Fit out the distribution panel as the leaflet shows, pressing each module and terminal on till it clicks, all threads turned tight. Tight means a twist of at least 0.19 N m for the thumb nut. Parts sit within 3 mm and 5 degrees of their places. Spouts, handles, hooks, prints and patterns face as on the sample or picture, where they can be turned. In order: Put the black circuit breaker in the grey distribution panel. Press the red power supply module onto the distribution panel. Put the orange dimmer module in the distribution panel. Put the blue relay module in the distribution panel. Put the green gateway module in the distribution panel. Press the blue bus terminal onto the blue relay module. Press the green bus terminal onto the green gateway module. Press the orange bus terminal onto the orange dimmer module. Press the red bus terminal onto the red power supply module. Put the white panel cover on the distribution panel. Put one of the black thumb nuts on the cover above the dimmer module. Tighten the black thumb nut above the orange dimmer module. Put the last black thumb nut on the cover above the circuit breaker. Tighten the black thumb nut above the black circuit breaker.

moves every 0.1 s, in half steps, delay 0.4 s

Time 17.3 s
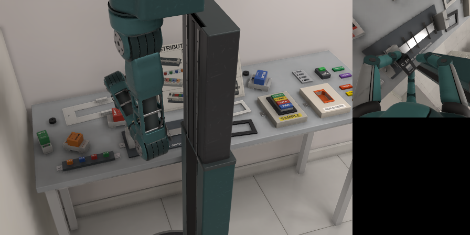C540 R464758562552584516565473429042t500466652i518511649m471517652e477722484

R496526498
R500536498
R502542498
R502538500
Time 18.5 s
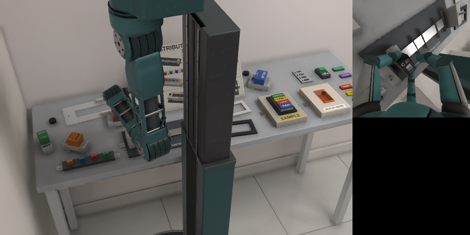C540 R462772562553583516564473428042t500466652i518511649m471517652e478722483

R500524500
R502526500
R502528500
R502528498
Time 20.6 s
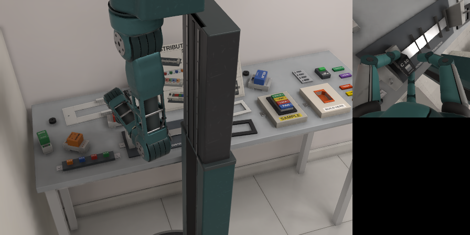C540 R463775562553583516564473428049t500463651i521512649m468518650e478722483

R483454517496478500500t500496501i508504502
R472470530494460498500
R465492539494448498500
R461502543494440500500
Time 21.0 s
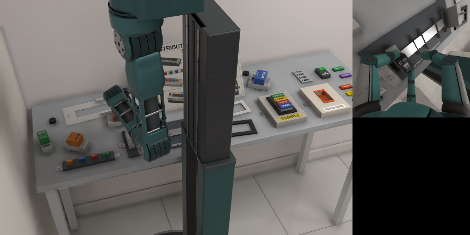C540 R462769562553583518566473430060t500461652i532518652m466519652e478722483

R459500545494438500500
R459500545496438500500
R459500545498438500500
R459500545500436502500
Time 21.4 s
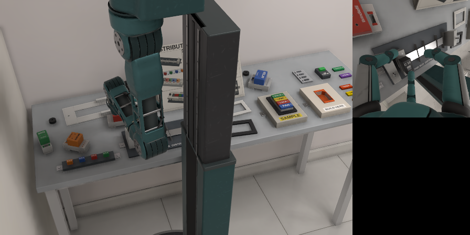C540 R455766569545584530585470457066t500459653i536521653m464521652e475723487

R461500543500438502500
R461500543500438502500
R461500545502438504500
R463500545502440504500
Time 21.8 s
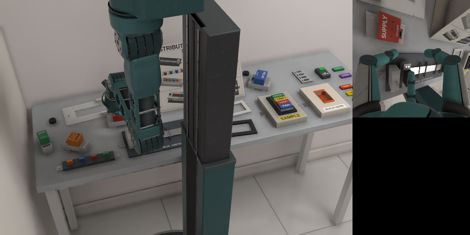C540 R446766579528585545595469498066t500459653i536521653m464521652e472723493

R467500541502444504500
R472500532502454504500
R482502521500468504500
R491500511500484502500
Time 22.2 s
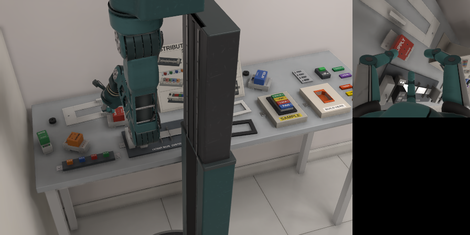C540 R438766588505584553588471538066t500459653i536521653m464521652e469722502

hold
hold
R500500498500500500500
R500502500
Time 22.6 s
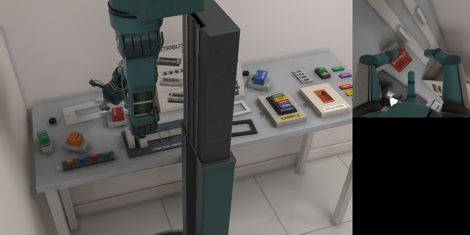C540 R433766594489584553576473558066t500459653i536521653m464521652e468721509

R502512500500498500500
R504522500
R504528498
R504528498
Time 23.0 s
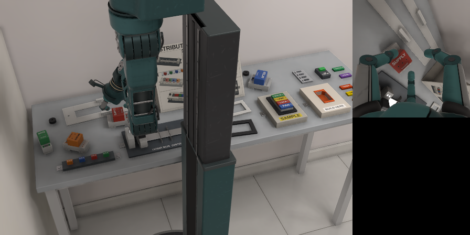C540 R433766593489584553576473559066t500459653i536521653m464521652e468721509

R502528498500498500500
R500526500
R500524500
R500520500
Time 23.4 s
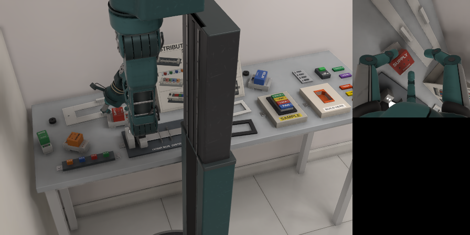C540 R434771593489584553576473559066t500459653i536521653m464521652e469721509

R500512500
R500504500
hold
hold
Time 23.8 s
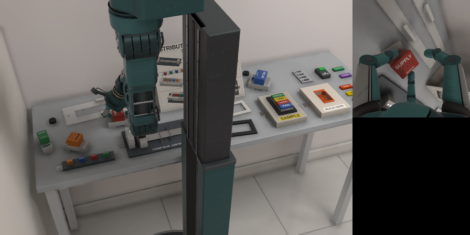C540 R434776593488584553575473560066t500459653i536521653m464521652e469721509

Rt500506500i495497500m504498501
Rt500511500i491495500m509495501
Rt500504499i496498499m503498499
Rt500506498i492495498m508495498
Rt500508497i490494496m511494496
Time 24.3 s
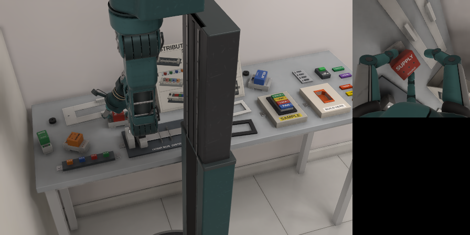C540 R434777593488584553575473560064t500460653i535520653m465520652e469721509

Rm510494497
Rt500509498i493496498m510494497
Rt500510498m511494497
Rt500509498
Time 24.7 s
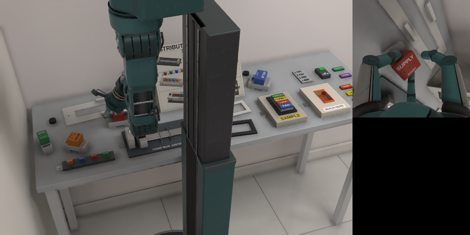C540 R434777593488584553575473560048t500466652i525515651m470517652e469721509

hold
hold
R500482500
R500462500
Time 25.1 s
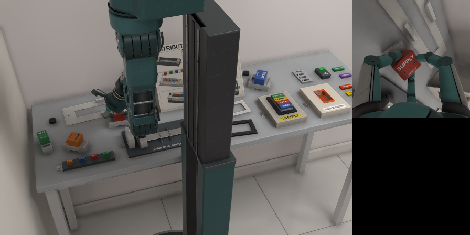C540 R434777593488584553575473560042t500467652i519511649m470517652e469721509

R500436500
R502420498500502500500
R510416493500512500500
R517428487498522498500
R530458478498536496500
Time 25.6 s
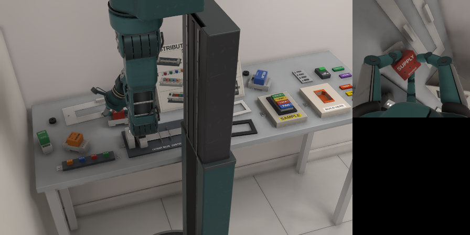C540 R434772593488584553575473560042t500467652i519511649m470517652e469721509

R540486469498548496500
R547502462498556496500
R549500462498560498500
R553500460500564498500
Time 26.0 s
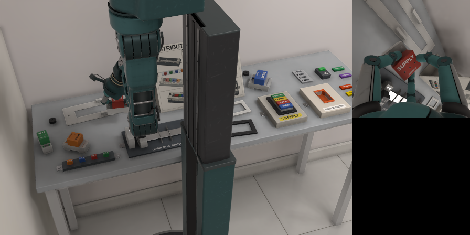C540 R437756591494584554581472552042t500467652i519511649m470517652e469721507

R557500458500566498500
R559500457500566498500
R559500457500568498500
R557500458502568498500
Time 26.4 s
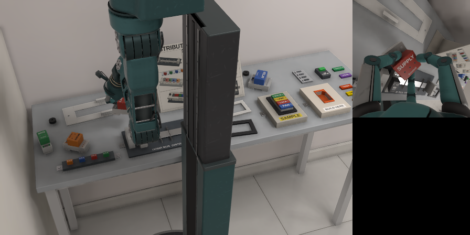C540 R447756584517585550594471517042t500467652i519511649m470517652e471723497

R559500457504568500500
R557500458506566500500
R553500462506562498500
R536508473504544498500
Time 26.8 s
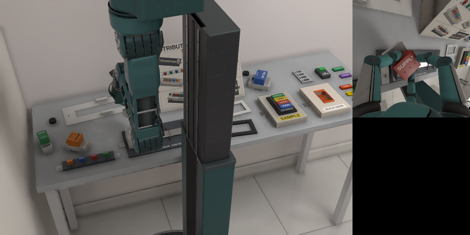C540 R459756575539585536591470472042t500467652i519511649m470517652e473723489

R521516484502524498500
R508514493
R502506498500502500500
hold
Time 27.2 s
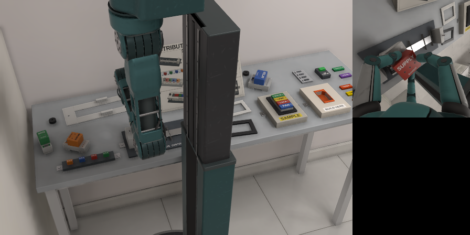C540 R471756566552583519570471434042t500467652i519511649m470517652e475723484

hold
R502502502502500500500
R504508502504500498500
R504518500
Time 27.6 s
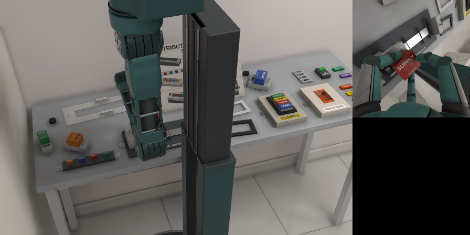C540 R473759565553583515565471430042t500467652i519511649m470517652e476722483

R500526500
R500538500
R500544500
R500540500
